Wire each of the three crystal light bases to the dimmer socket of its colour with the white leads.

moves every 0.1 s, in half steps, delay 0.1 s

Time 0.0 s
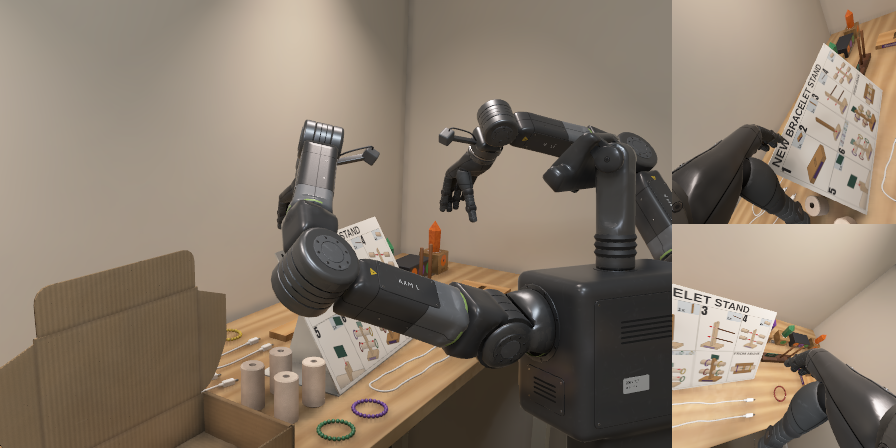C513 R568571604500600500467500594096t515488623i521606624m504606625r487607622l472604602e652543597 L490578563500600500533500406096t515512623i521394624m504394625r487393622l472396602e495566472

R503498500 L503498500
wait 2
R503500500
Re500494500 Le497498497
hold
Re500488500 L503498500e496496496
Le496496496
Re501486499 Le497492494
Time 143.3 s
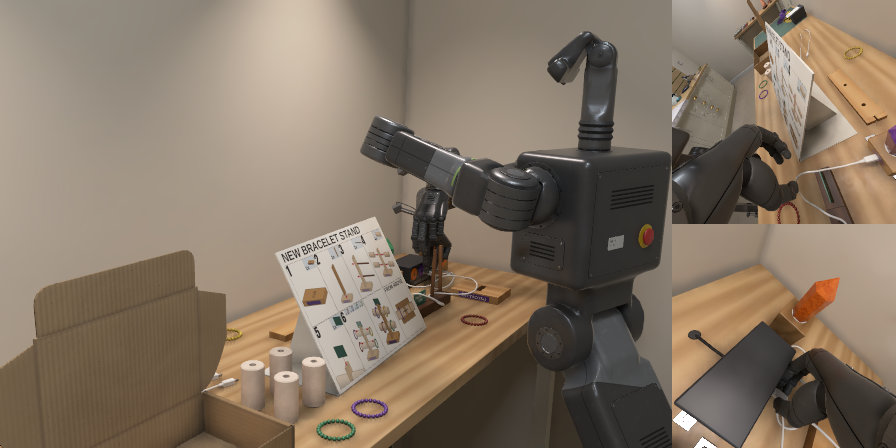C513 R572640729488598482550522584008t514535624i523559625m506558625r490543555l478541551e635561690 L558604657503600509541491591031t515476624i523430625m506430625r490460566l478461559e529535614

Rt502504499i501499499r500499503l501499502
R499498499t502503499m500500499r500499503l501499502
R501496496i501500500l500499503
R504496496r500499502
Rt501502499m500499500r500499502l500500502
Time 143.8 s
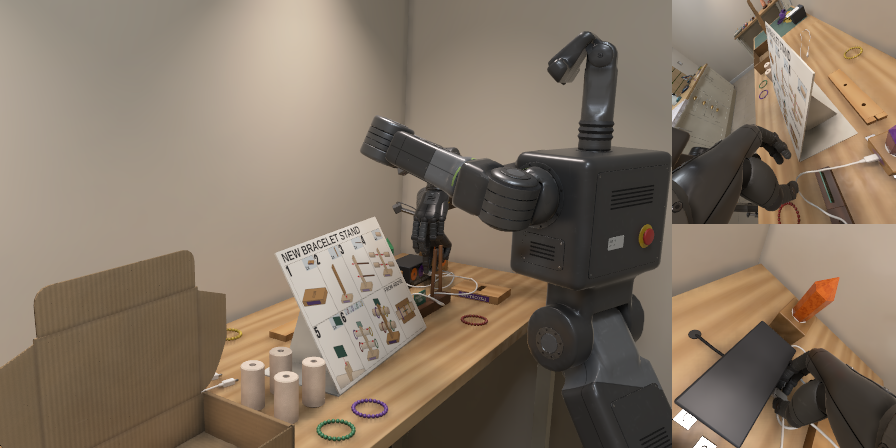C513 R572640729488598482549522584009t515535624i524560625m506559624r490542559l478540554e636561690 L558604657503600509541491591031t515476624i523430625m506430625r490460566l478461559e529535614

hold
Rt501502500
Rr500500501
Rl501500501
R508494491t501507498i499497499m500497499l501500500
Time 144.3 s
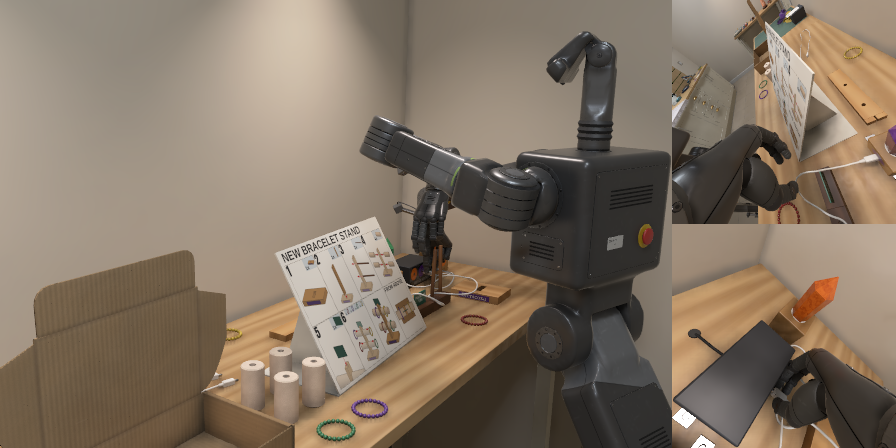C513 R572640729488598481549522584010t515534624i524560625m506559625r490541561l478540555e636560691 L558604657503600509541491591031t515476624i523430625m506430625r490460566l478461559e529535614

R518490484t501510497i499495498m500496498r499501497l500500498
R532472484501504499500t501510497m500495498
R540452489503512497500t501510497l500500498
R555440501507522496500t501511497i499495499m499494498r500501497l500501498
R571446514510532493500t501512496i499494498
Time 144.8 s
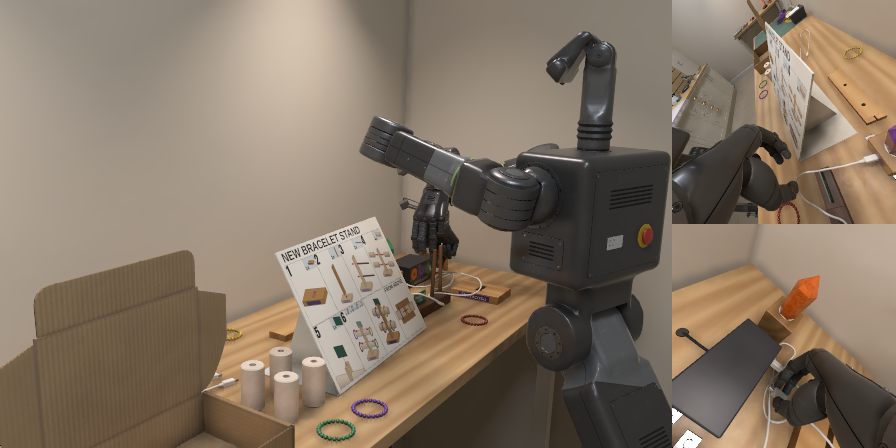C513 R579634727488598484554520582008t515536624i524559625m506558625r490542559l478540553e645554694 L558604657503600509541491591031t515476624i523430625m506430625r490460566l478461559e529535614

R585464528510538490500t501513496m499493497l500501498
R585484536510542487500m500494497
R585506542510542487500
R581524541510540487500e506512503
R574542539508536489500e501528501
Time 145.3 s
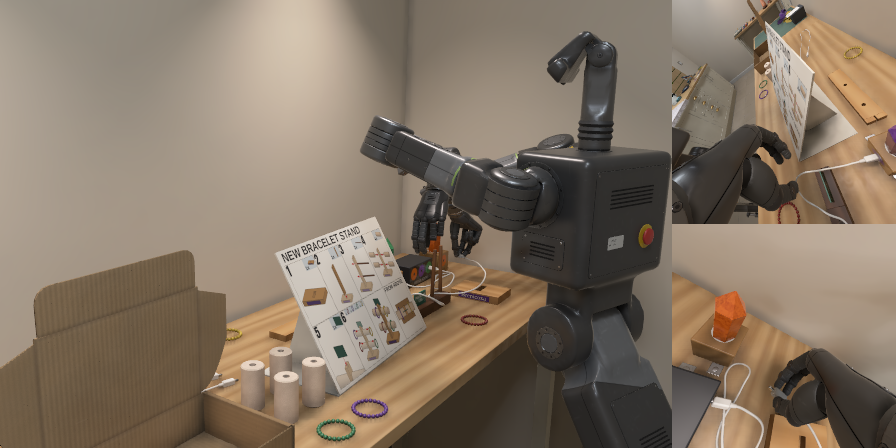C513 R600629736493600496579508560007t515536624i524559625m506558625r490543556l478542551e652552696 L558604658503600509541491591031t515476624i523430625m506430625r490460566l478461559e529535614

R561556532507530490500e493540499
R544562521503520492500
R527558513501510496500
R511546506
R506538500
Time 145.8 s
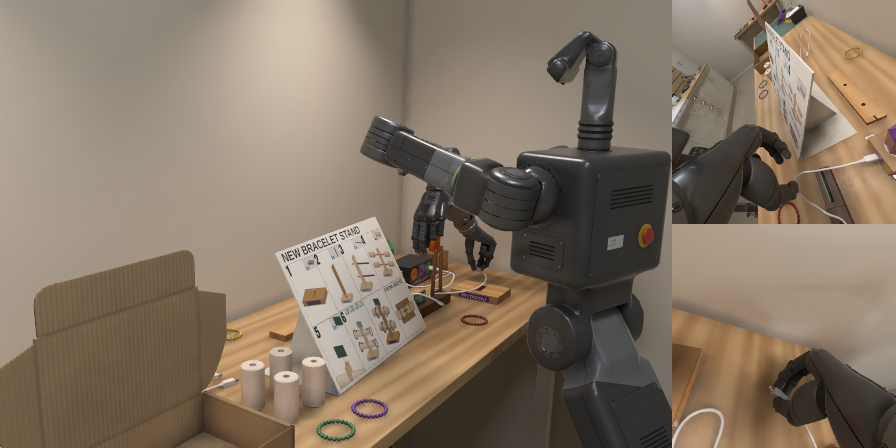C513 R612644743500600500590500544007t515536624i524559625m506558625r490543556l478542551e650561696 L558604658503600509541491591031t515476624i523430625m506430625r490460566l478461559e529535614

R501522499
R500510497501500499500
hold
hold
hold
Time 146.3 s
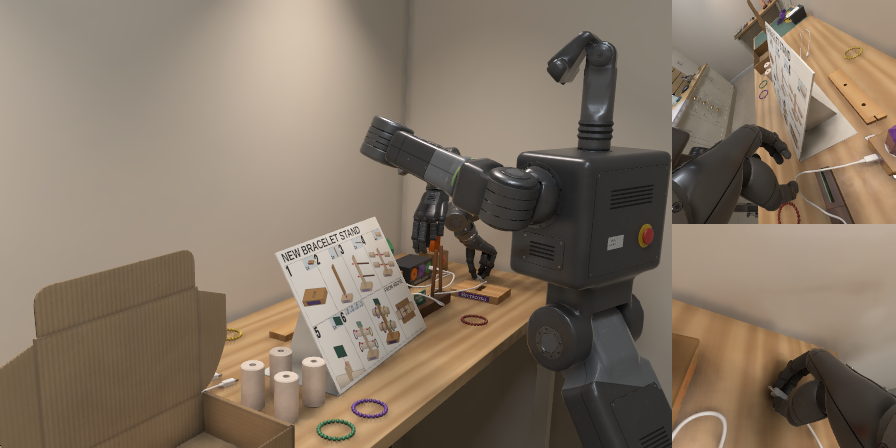C513 R612648743500600501590500544007t515536624i524559625m506558624r490543556l478542551e649564695 L558604657503600509541491591031t515476624i523430625m506430625r490460566l478461559e529535614

Rt501508498i500497499m500496499
Rt500501500i500499500m500499500
Rt500499500i500501500m500501500
Rt500499500i500502500m500502500
Rt500498500i500502500m500502500
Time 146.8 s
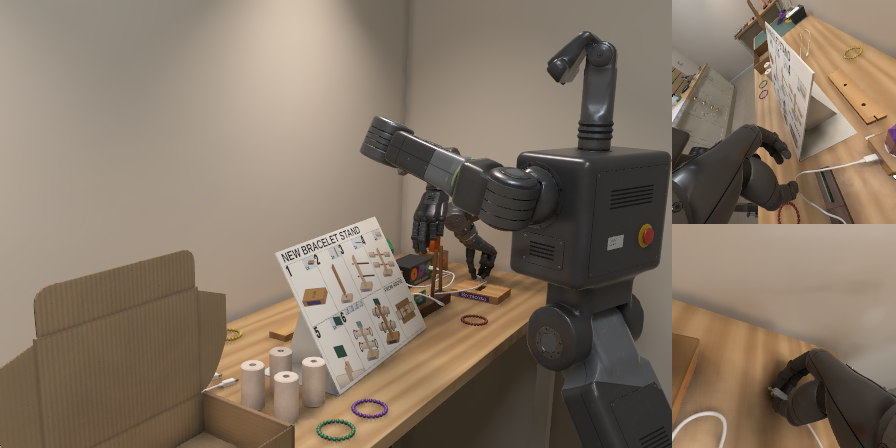C513 R612648743500600501590500544010t515534624i524560625m506559625r490543556l478542551e649564695 L558604658503600509541491591031t515476624i523430625m506430625r490460566l478461559e529535614

Rt500497500i500503500m500503500
Rt500494500i500504500m500504500r500499502l500499502
Rt500493500m500504500r500497504l501498503
Rt500494500r500498506l501498505
Rt500496500r500499504
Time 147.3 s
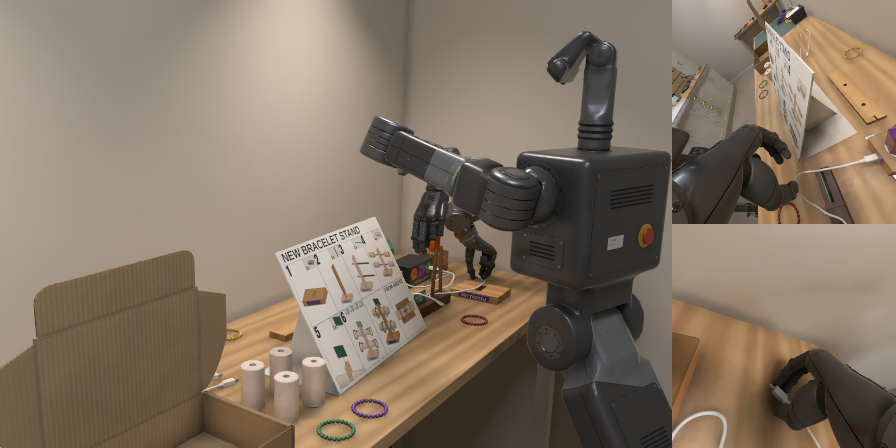C513 R612648743500600501590500544021t515529624i524565625m506564625r490540559l478540554e649564695 L558604658503600509541491591031t515476624i523430625m506430625r490460566l478461559e529535614

Rm500501500
Rr500500502l500500502
Rt500501500r500500502
Rt500502500r500500502l500500502
Rr500500502
Rt500502500r500500502l501500502
R503496494500510500500l501500501
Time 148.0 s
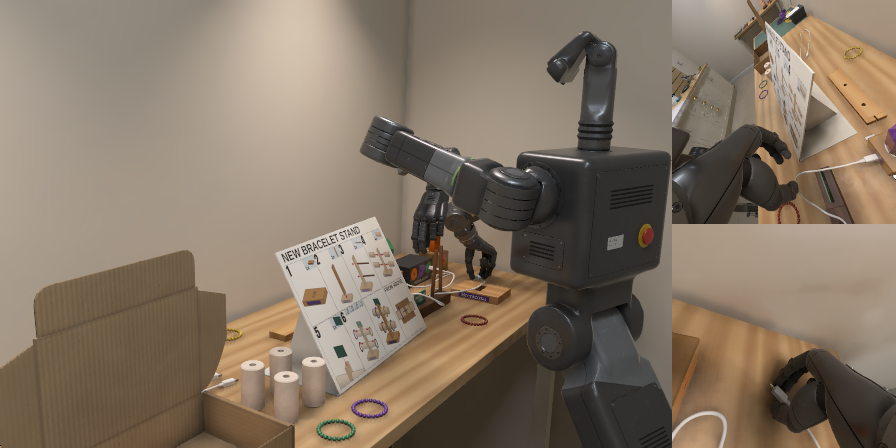C513 R612648743500600501590500544022t515528624i524565625m506565625r490540565l478539559e649564695 L558604657503600509541491591031t515476624i523430625m506430625r490460566l478461559e529535614

R504494490500522500500
R503496489500530500500
R503502489500532500500
R501502490500522500500
hold
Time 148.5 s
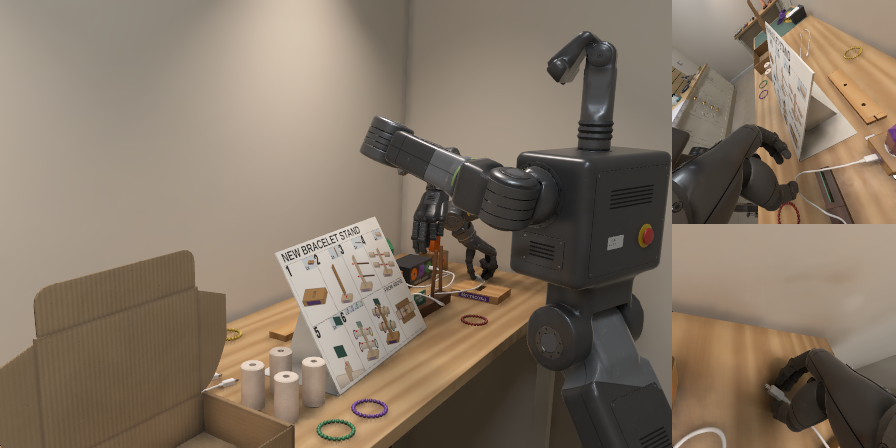C513 R613648742500600501597500524021t515529624i524565625m506565625r490540566l479539560e646566694 L558604657503600509541491591031t515476624i523430625m506430625r490460566l478461559e529535614

R501500496500502500500t500499500
hold
hold
Rt499503500i500496500m500496500
hold
Rt499504500i500496500m500496500
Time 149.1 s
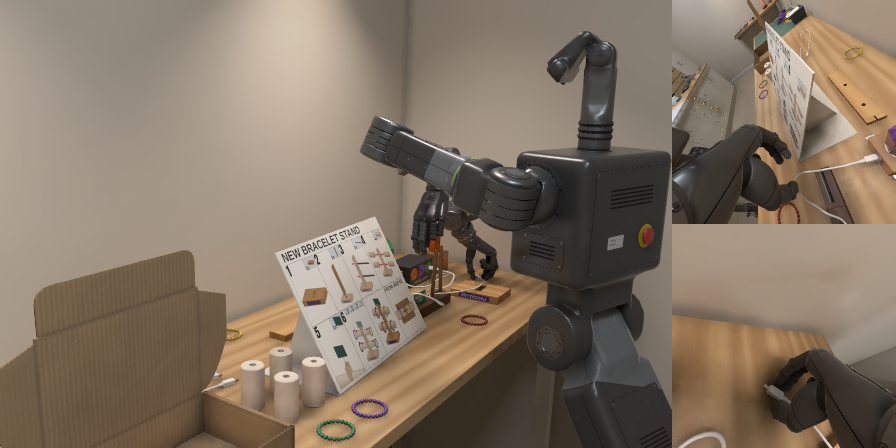C513 R613648742500600501597500523019t515529624i524563625m506563625r490540566l479539560e646566694 L558604657503600509541491591031t515476624i523430625m506430625r490460566l478461559e529535614

Rt500504500i499495500m500496500
Rt500504500m500496500
Rt500505500i500495500m500496500
Rt500505500i500495500m500496500
Rt500506500i500495500m500496500
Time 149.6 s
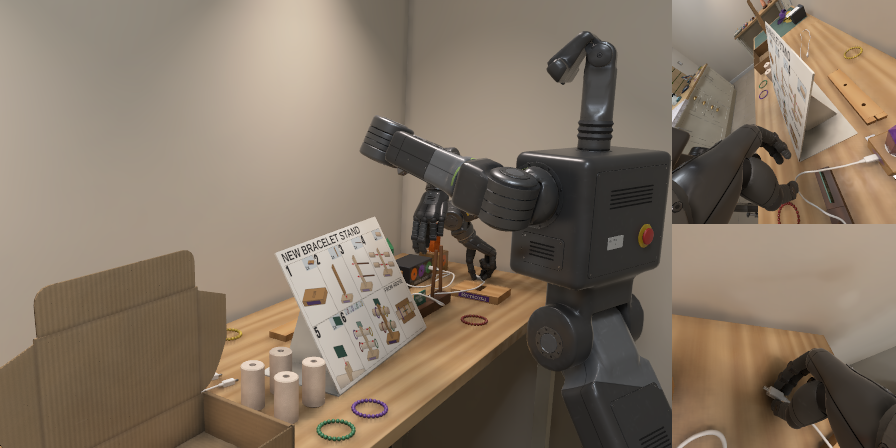C513 R613648741500600501597500523010t515532625i524557626m506557625r490540566l479539560e646566694 L558604657503600509541491591031t515476624i523430625m506430625r490460566l478461559e529535614

Rt500501499i500500499m500498500
Rt500512496i499495498m500497498r500500499l500500499
Rt502522492i498491496m499492496r500500497l500500497
Rt503531487i497486494m499488493
Rr500500497l501500497
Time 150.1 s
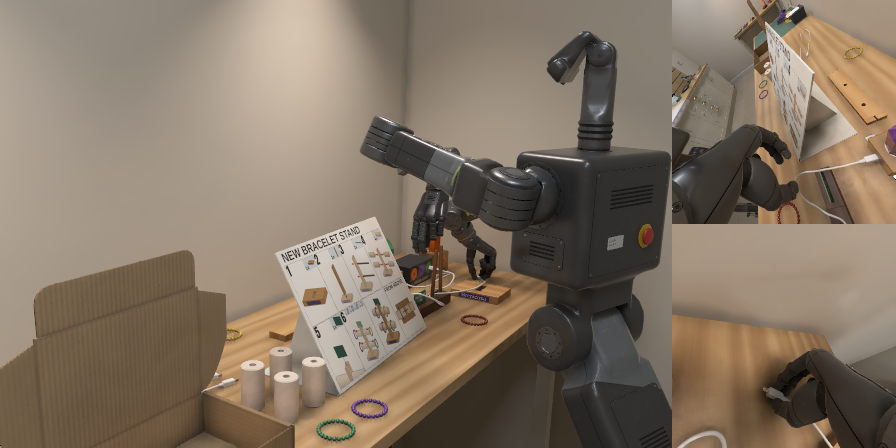C513 R613648741500600500597500523006t515534624i524555625m506555625r490540564l479539558e646566694 L558604657503600509541491591031t515476624i523430625m506430625r490460566l478461559e529535614

Rr500500497l501501498
Rl501501498
Ri496486494r500500497l500500498
hold
R501498499r500501497l500500498
R501482496
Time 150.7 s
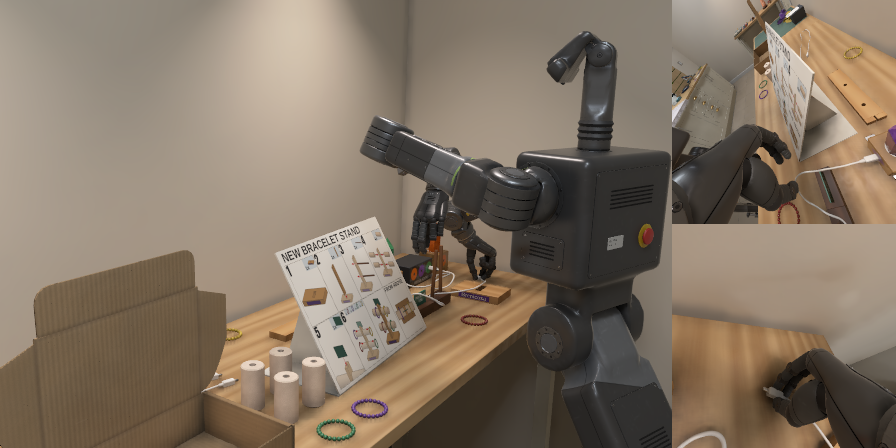C513 R613648741500600500597500523005t515535624i524555625m506555624r490540559l479540553e646566694 L558604657503600509541491591031t515476624i523430625m506430625r490460566l478461559e529535614

R500458497
R490428493500492503500m499488494r500501498l500501499
R476412485497480506500
R452414472493468510500
R432430461490460513500m501488494r499501499l500501499
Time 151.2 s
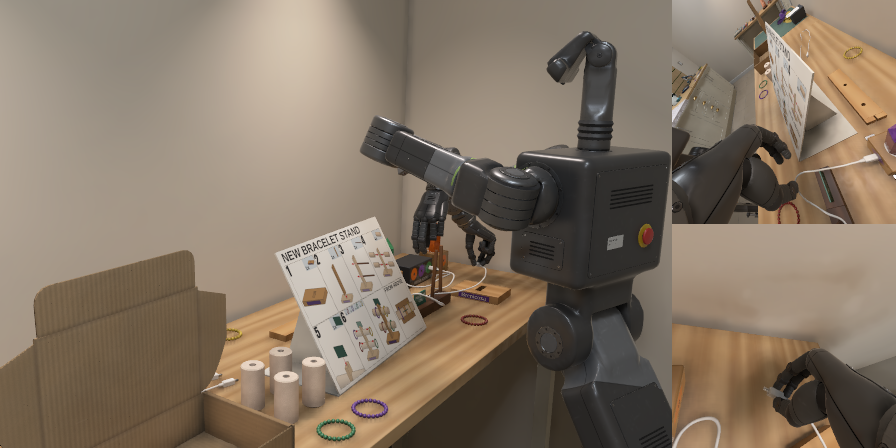C513 R609633739496600498594504534005t515535624i524555625m504555624r490542556l478541552e651555696 L558604658503600509541491591031t515476624i523430625m506430625r490460566l478461559e529535614

R416458454487454513500
R408484451486454511500
R405512454486456511500t503527489m499488494r500501500
R408534457486460511500t502521493i497489496m499491496
R426554469490470507500t503522492
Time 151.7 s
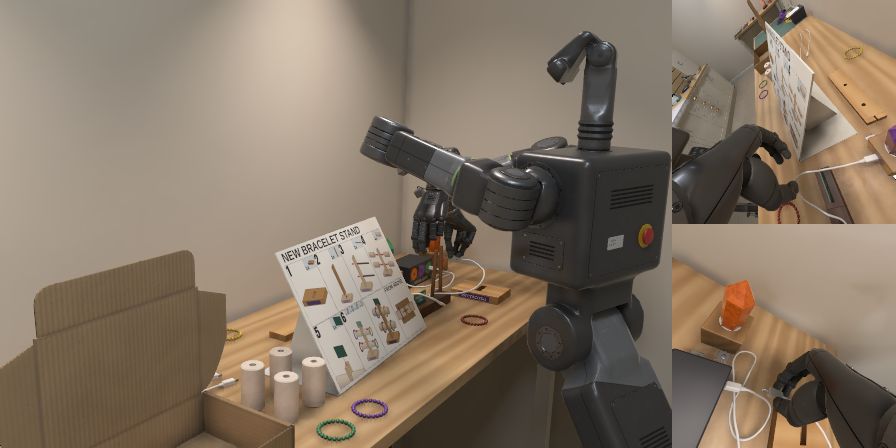C513 R586631727489598484573519565005t515535624i524555625m506555625r490543556l478542551e644554694 L558604657503600509541491591031t515476624i523430625m506430625r490460566l478461559e529535614

R448560479494484503500t503525490i497487495m499489494
R473542490499494501500t503528488i497484494m499487493
R490518496
Rt503525490i496486495m499488494
Rt502522492i495489495m498490495
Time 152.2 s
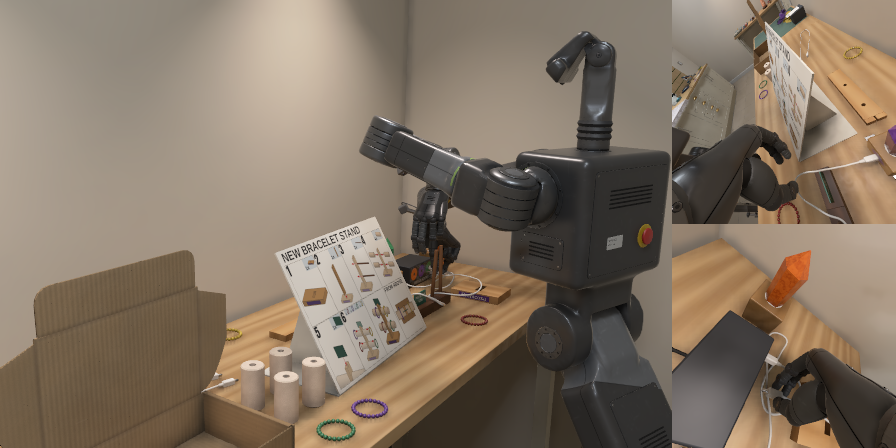C513 R578640725490597480568522570004t515535624i526555626m507556625r490543556l478542551e637560691 L558604657503600509541491591031t515476624i523430625m506430625r490460566l478461559e529535614

hold
Ri497488495
hold
R496498501501504501500
R487500507501512501500
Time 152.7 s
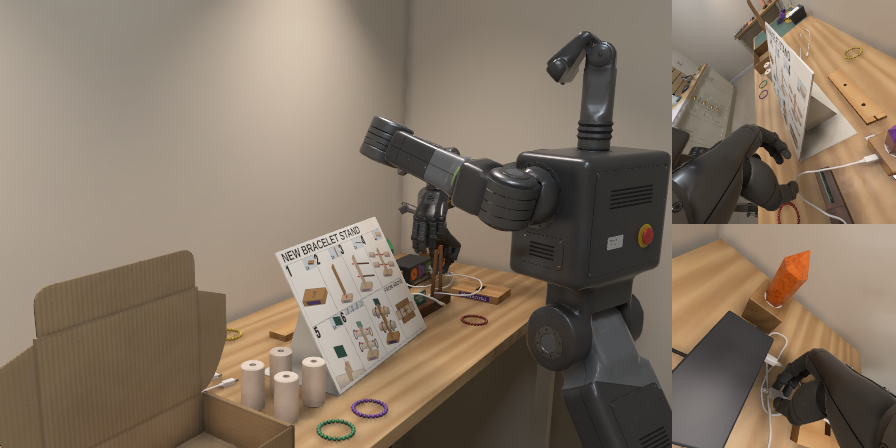C513 R578640725489597481568522570005t514535624i525555626m506556625r490543556l478542551e637560691 L558604657503600509541491591031t515476624i523430625m506430625r490460566l478461559e529535614

R483500509501514501500
R483500509
R487498507
R492498506
R493496504
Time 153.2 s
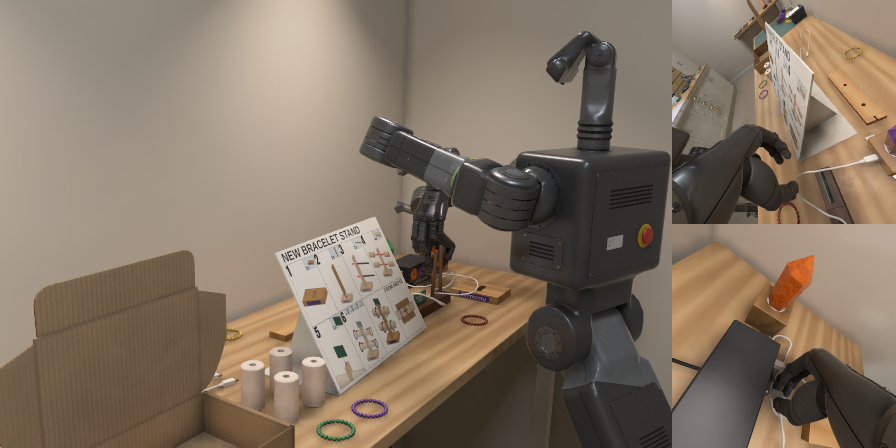C513 R574640728487597482572522565005t514535624i525555626m506556625r490543556l478542551e631563687 L558604657503600509541491591031t515476624i523430625m506430625r490460566l478461559e529535614

R493498504501500501500
R492498506
R489496506t504525490i496487495m500488494
Rt505527489i496486494m500486493
R490496501t506529487i496485493m499484492
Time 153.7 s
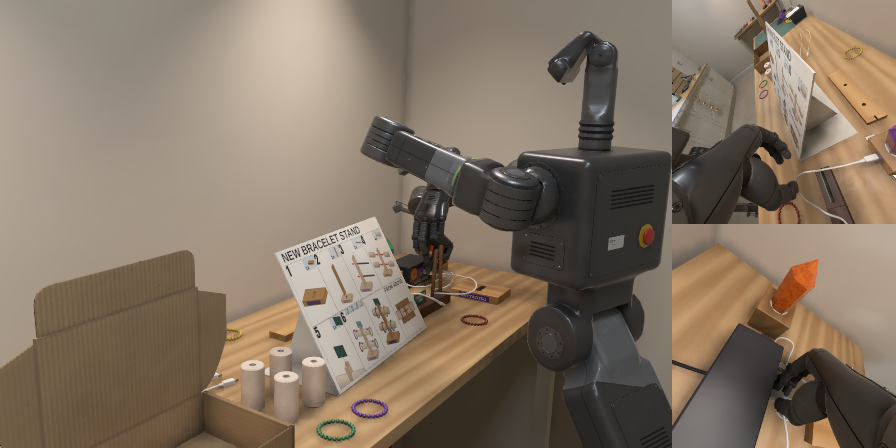C513 R574640729487598482573522565004t512536624i524554626m507557626r490543556l478542551e628564686 L558604657503600509541491591031t515476624i523430625m506430625r490460566l478461559e529535614

Rm498484492
hold
Ri495485494
hold
R489492497
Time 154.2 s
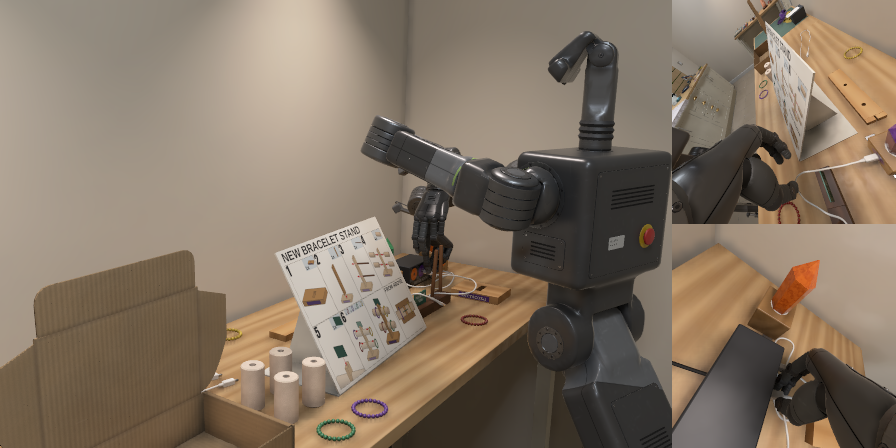C513 R573640729488598482573521565004t512537624i523555626m508558626r490543556l478542551e628564685 L558604657503600509541491591031t515476624i523430625m506430625r490460566l478461559e530535614

R484490496
hold
hold
hold
R494496497t506525490i498485494m498485493
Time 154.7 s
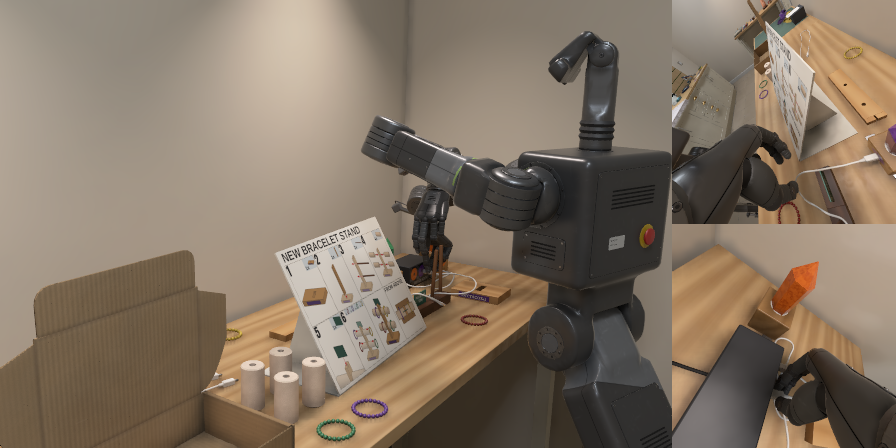C513 R573640729488598482573521565004t512537624i523556626m507558626r490543556l478542551e627564685 L558604658503600509541491591031t515476624i523430625m506430625r490460566l478461559e529535614

R501496499500500500500t505512496i499495497m499493496r500498503l501498502
Rt503497500i500506499m499503498r500499505l501497505
Rt503492501i501510500m499507499r500498506l501498508
Rt503491500i500509499m499506499
Ri500505500m500505500r500500502l500500503
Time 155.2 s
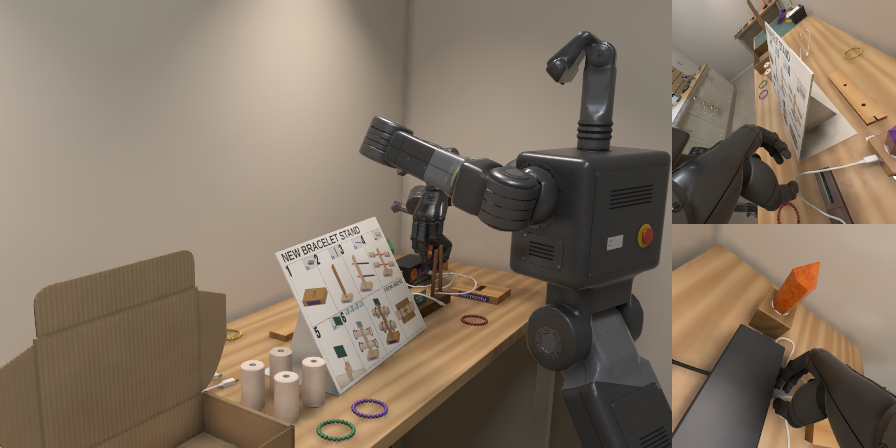C513 R573640729488598482573521565018t515531624i524564626m506564625r490541562l479539558e627564685 L557604657503600509541491591031t515476624i523430625m506430625r490460566l478461559e529535614

Rt500498500i499501500m500502500r500500502l500500501
Rm500500501r500500502
Rm500499500r500500502
R506498497r500500502
hold
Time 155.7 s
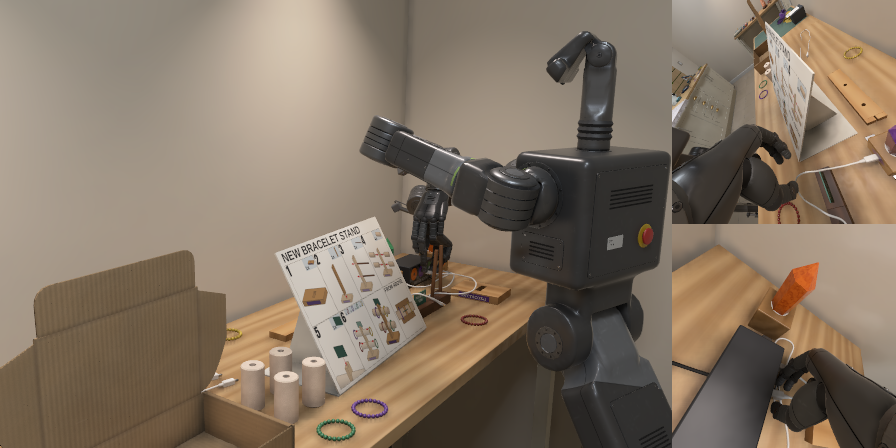C513 R573640729488598482573521565022t515528624i523565626m506565625r490541565l478539559e628564686 L558604657503600509541491591031t515476624i523430625m506430625r490460566l478461559e529535614

R504498499
hold
hold
R500502494504480504500i501501500
R501504490506464508500
R503502492504470507500
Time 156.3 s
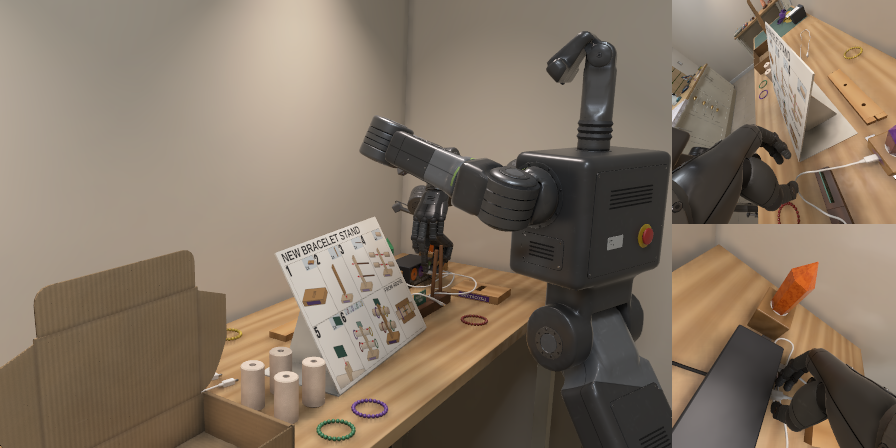C513 R573640729488598482567521571021t515528624i524564625m506565625r490541566l479539559e633562689 L557604657503600509541491591031t515476624i523430625m506430625r490460566l478461559e529535614

R503498494
hold
hold
hold
Rm500501501
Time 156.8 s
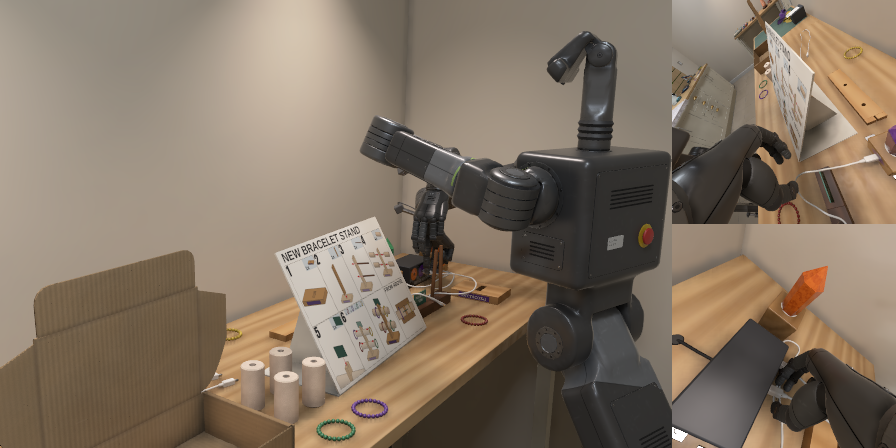C513 R574641728487598482560522577021t515528624i524565625m506564625r490541566l479539559e635561690 L558604657503600509541491591031t515476624i523430625m506430625r490460566l478461559e529535614

R500498497
R497498497
hold
hold
hold
Rt500505500i499495500m500494500
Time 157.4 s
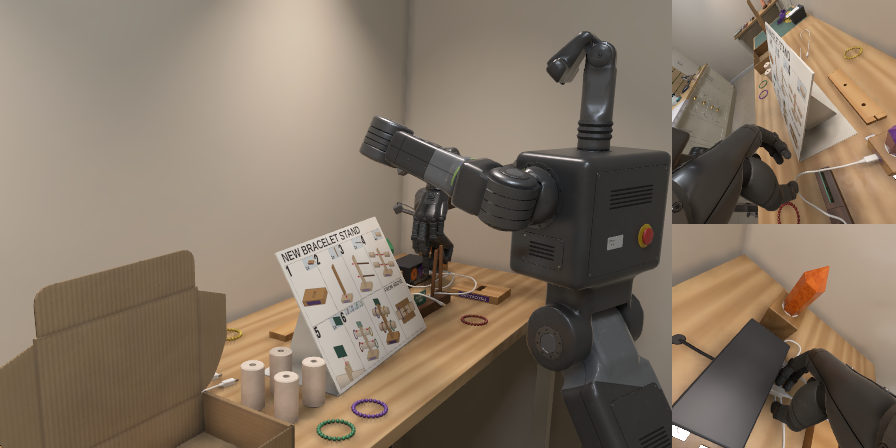C513 R573641728487598482560522577022t515528624i524565625m506565626r490541566l479539559e634562689 L558604657503600509541491591031t515476624i523430625m506430625r490460566l478461559e529535614

hold
Rt500505500i500494500m500494499
Rt500505500i500494500m500493499
Rt500504500i500494500
Rt500501500i500498500m500499500
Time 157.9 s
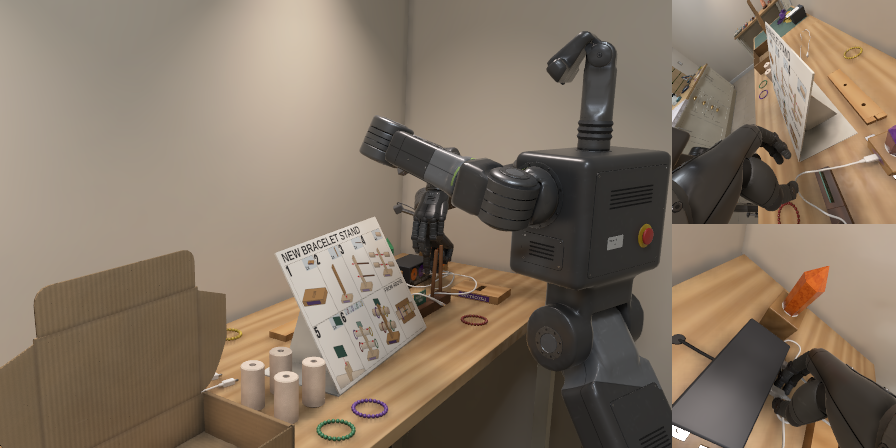C513 R573641728487598482560522577008t515534625i524558626m506557626r490541566l479539559e634562689 L558604657503600509541491591031t515476624i523430625m506430625r490460566l478461559e529535614

Rt501512495i499494497m500496497r500500499l500500499
Rt502524490i498489495m499491494r500500497l501500497
Rt504531486i497485493m499486492
Rt504528487r500500497l501501497
Rt503522491i497488495m500490495r500500497l501501497
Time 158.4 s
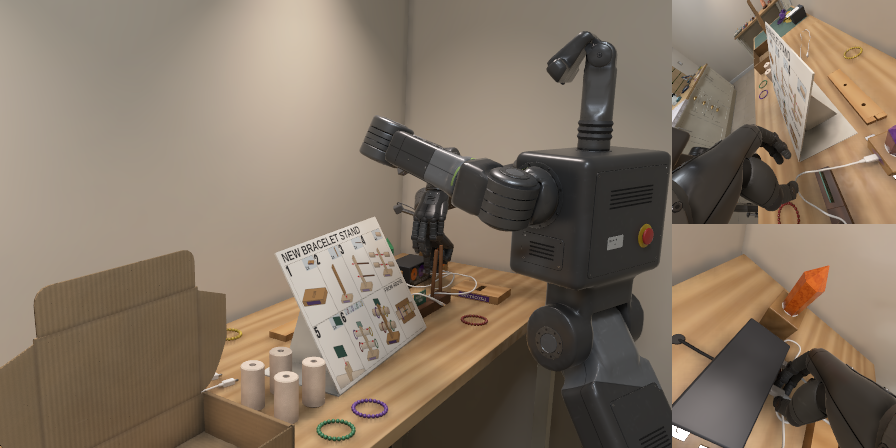C513 R573641728487598482560522577005t515537624i525557625m506557625r490540563l479539556e634562689 L558604657503600509541491591031t515476624i523430625m506430625r490460566l478461559e529535614

Rm499489495
Rt502520492i497489496m499490496r500500497l500500498
Ri497488496l500500498
Rr500501497l500500498
Rt503521492m499489495l500501498
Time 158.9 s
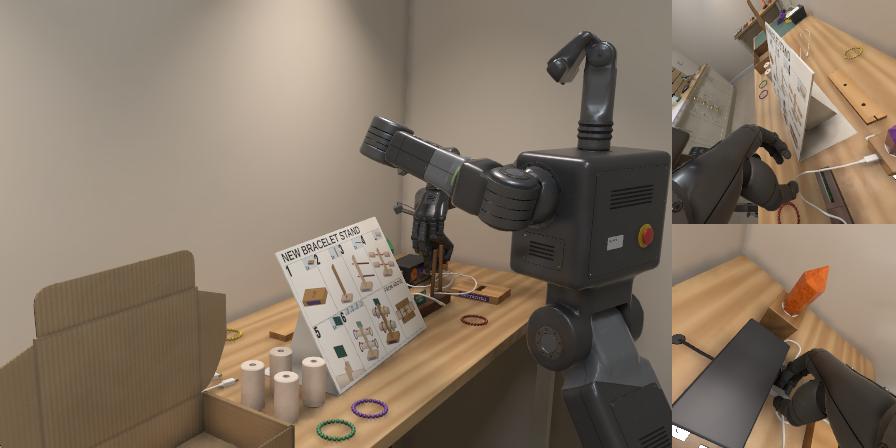C513 R573641728487598482560522577005t515537624i524557626m506557625r490541559l479540553e634562689 L558604657503600509541491591031t515476624i523430625m506430625r490460566l478461559e529535614

Rr500501498
R499498499t503523491i498487495m499488495l500501499
R490496501501498501500
R486496503t503525490i497486495m500488494r499501499l500501499
R486496503t504528488i496484494m500486493
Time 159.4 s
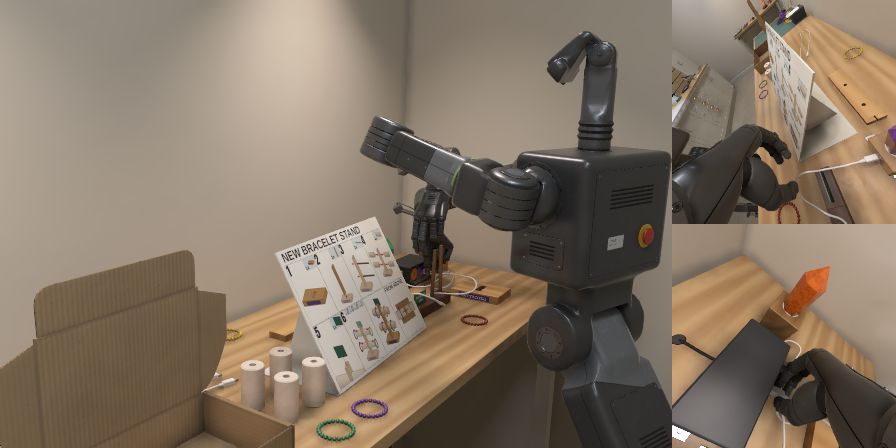C513 R573641729487598482560522577005t513537624i524557626m506557626r490542557l478541551e633562689 L558604657503600509541491591031t515476624i523430625m506430625r490460566l478461559e529535614

R487494501500500503500t505531485i496483492m499484491r499501499
Rt506532485i496482492m499482491
Rt507532484r500501500
Rm505484491
hold
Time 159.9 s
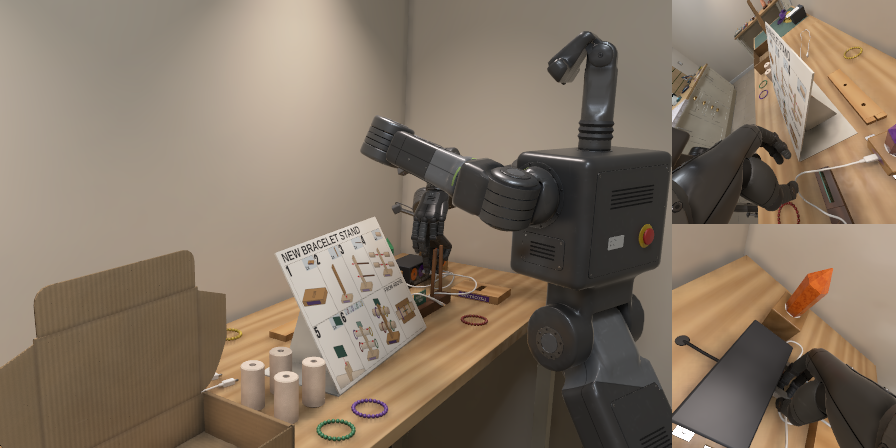C513 R572641729487597482560522577004t511537624i521557626m500556625r490543556l478542550e632562688 L558604657503600509541491591031t515476624i523430625m506430625r490460566l478461559e529535614

hold
R487494501
R482492501
R480492500
hold
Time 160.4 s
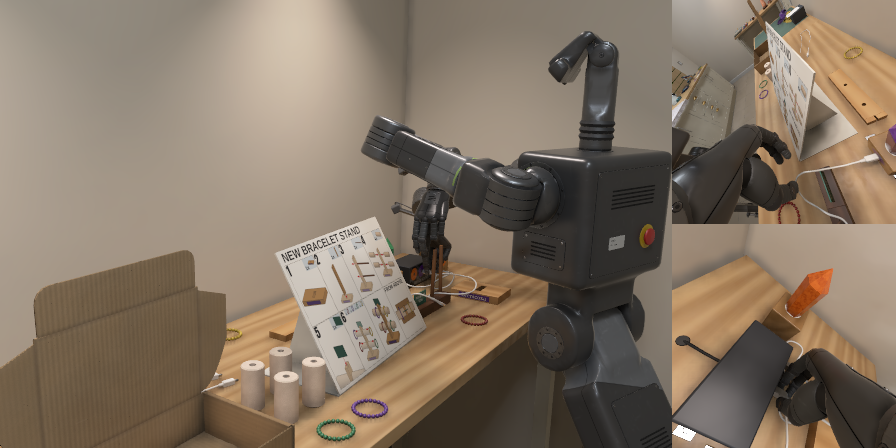C513 R572641729487598482560522577004t511538623i521558626m501557626r490543556l478542550e631563688 L558604657503600509541491591031t515476624i523430625m506430625r490460566l478461559e530535614

R484492501
hold
hold
R480492506503498506500t509534483i499479491m504482490
R477492509t509535482i499478490
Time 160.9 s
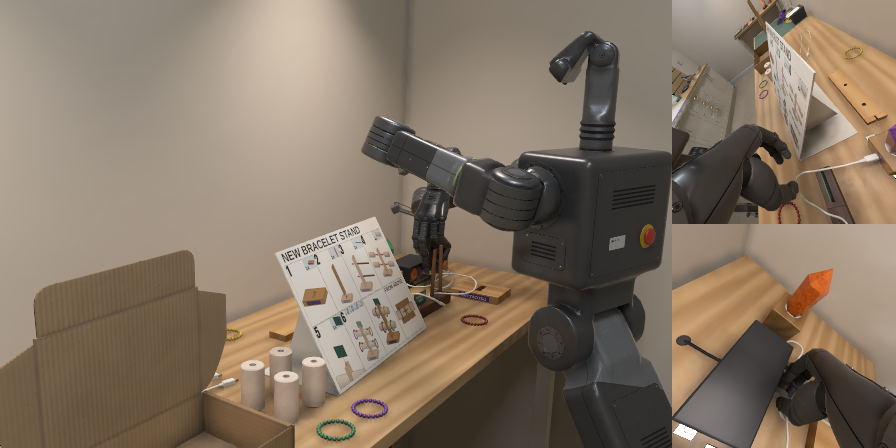C513 R571641729487598482560522577004t511538623i522558626m503557626r490543556l478542550e631563687 L558604657503600509541491591031t515476624i523430625m506430625r490460566l478461559e529535614

Rm502480489
R479492504
hold
R486492500
hold
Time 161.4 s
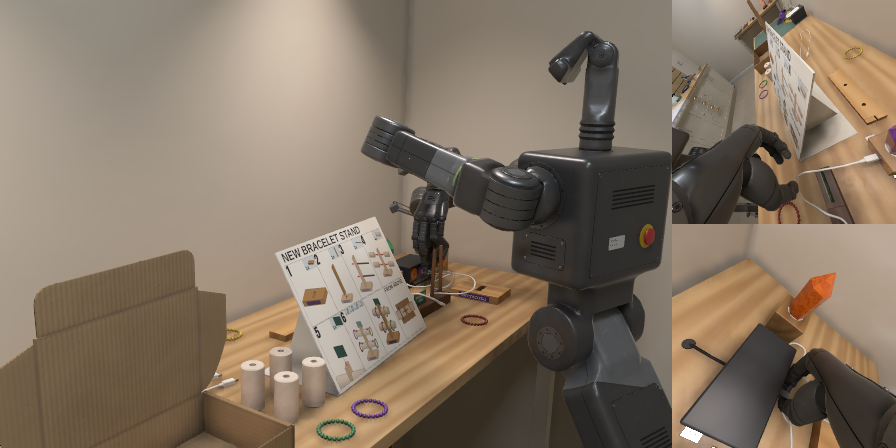C513 R570641730486597482560522577005t508538623i517558626m506559626r490543556l478542550e630563687 L558604657503600509541491591031t515476624i523430625m506430625r490460566l478461559e529535614

hold
R497494497501500501500
R507498496501500499500
R513498493
R517500491
R516500490499500499500
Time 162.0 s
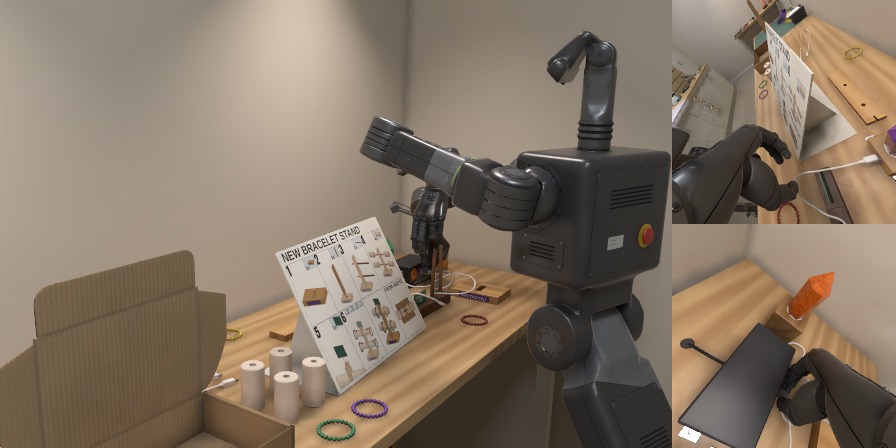C513 R571641729487598483560522577005t510538623i517558626m506558626r490543556l478542550e632562689 L557604658503600509541491591031t515476624i523430625m506430625r490460566l478461559e529535613

R514500491
Rt507536482i502479491m498480489
hold
hold
hold
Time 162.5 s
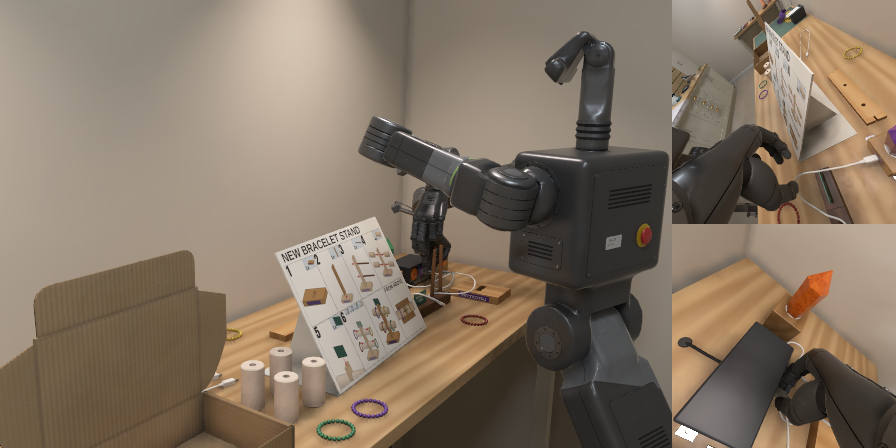C513 R572641729486598483560522577005t513537624i522557626m508558626r490543556l478542550e633562689 L557604657503600509541491591031t515476624i523430625m506430625r490460566l478461559e529535613

R504498496t504532485i498482493m497483491
R499498496t501514495i499493497m498493497
Rt500499500i499501500m499500500
Ri499502500m499501500
Rt500498500i499501500m500501500
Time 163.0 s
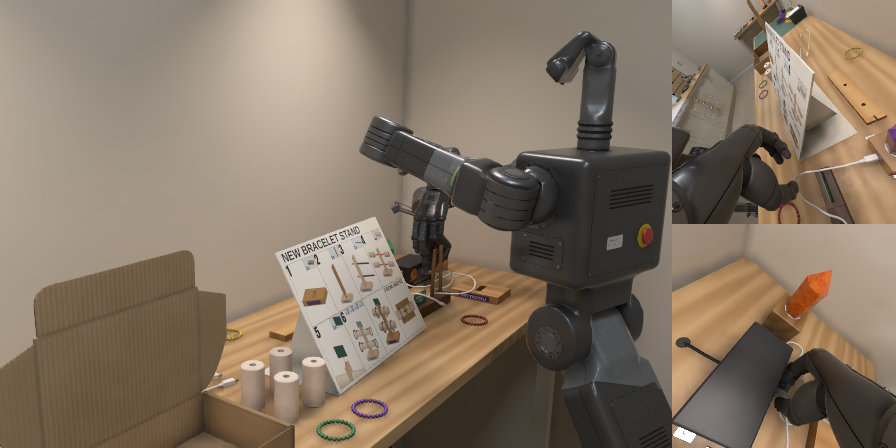C513 R572640729487598482560522577009t513535624i522559626m509559627r490543556l478542550e632562688 L558604657503600509541491591031t515476624i523430625m506430625r490460566l478461559e529535614

R501496499t500498500i500502500m500502500
R506482497t500496500i500504500m499504499
R511468500t501492500i500508499m499508499r500500503l500499501
R518460510t502494500i501506499m499506499r500499504l501498505
R523462523t502496500m498503499r500498507l500498504
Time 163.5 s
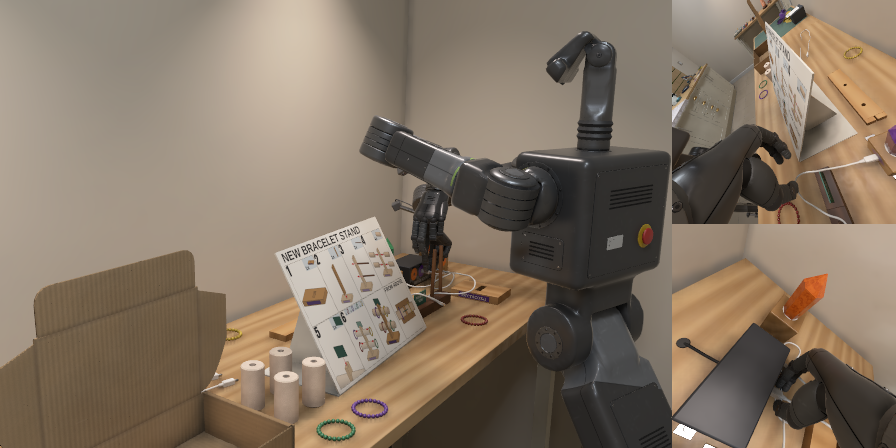C513 R573637729487598482560522577021t513529624i522565626m508566626r490543558l478541551e635559690 L558604657503600509541491591031t515476624i523430625m506430625r490460566l478461559e529535614

R528474534r500499504l501499506
R533490538i501500500r500500503
R528514531r500500502l501500504
R520530520r500500502l500500502
R507538504
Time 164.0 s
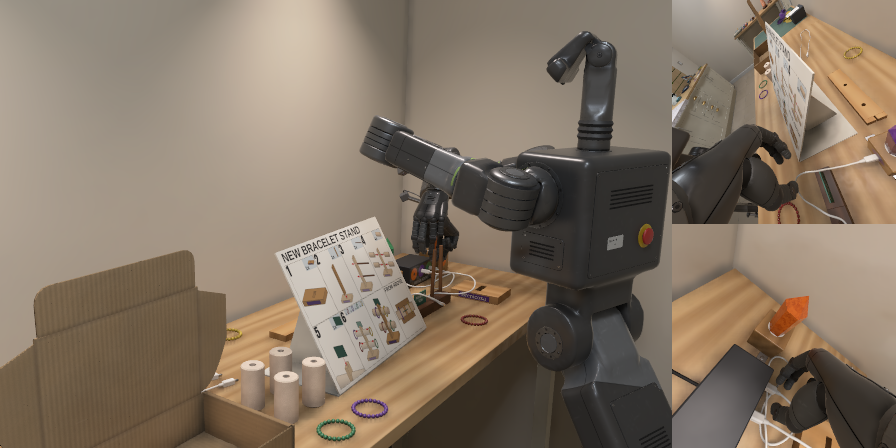C513 R579635737487597482560522577025t515527624i524567625m506567625r490541564l479539559e638560692 L558604658503600509541491591031t515476624i523430625m506430625r490460566l478461559e529535614

R499532496r500499501
R496518493
Rr500499501
hold
Rm500499500
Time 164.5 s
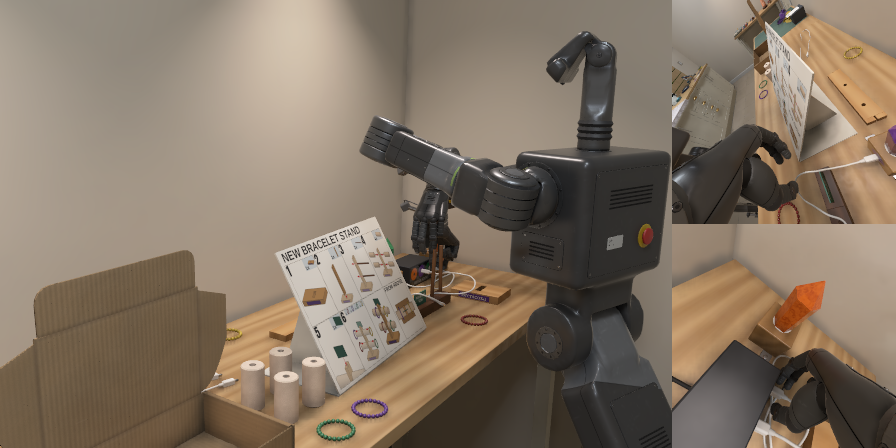C513 R579641738487598482560522577025t515527624i524567625m506567625r490540566l478539559e637563691 L558604657503600509541491591031t515476624i523430625m506430625r490460566l478461559e529535614

hold
Rt500505500i500495500m500495500
R499498499
Ri500495500m500495500
Rt500504500i500495500m500495500
R501496499t500504500i500495500m500495500
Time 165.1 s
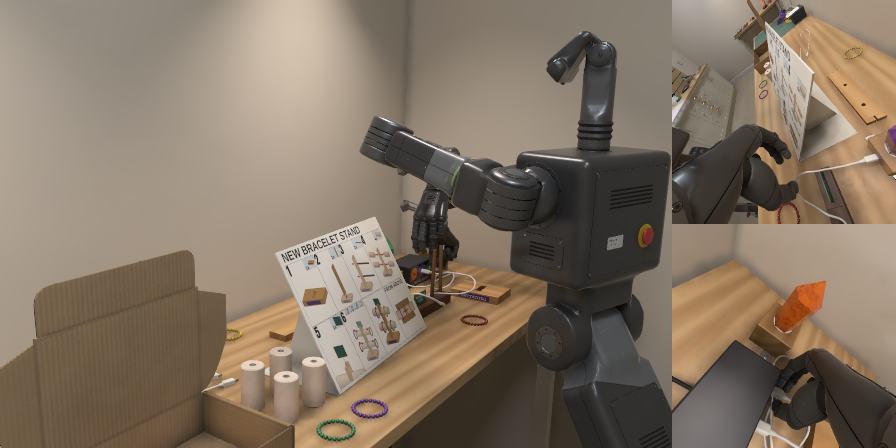C513 R579641738487598482560522577014t515532624i524561625m506561625r490540566l478539559e637563691 L558604657503600509541491591031t515476624i523430625m506430625r490460566l478461559e529535614

Rt500504500i500495500m500495500
Rt500504500i500495500m500495500
Rt500501500i500499500m500499500
R494496500500500503500t501512496i498494497m499495497r500500499l500500499
R489496503t503523490i497489495m499490494r500500497l501500497
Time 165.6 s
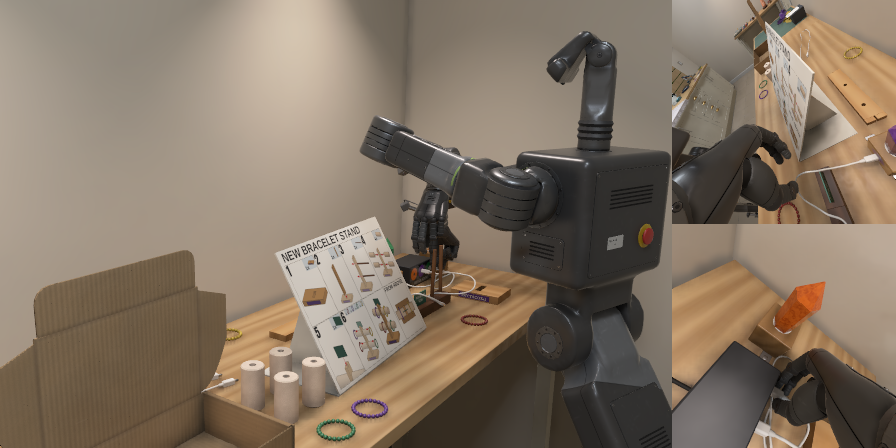C513 R579641738487597482560522577008t514534625i524557626m506557625r490540566l478539559e637563691 L558604657503600509541491591031t515476624i523430625m506430625r490460566l478461559e529535614

R484496504501498501500t504531485i497485493m499486492
R482494504501498501500t505529487r500500497
Rt506528487r500500497l501500498
Ri497486494l500500498
R483492503t506528487r500500497l500500498
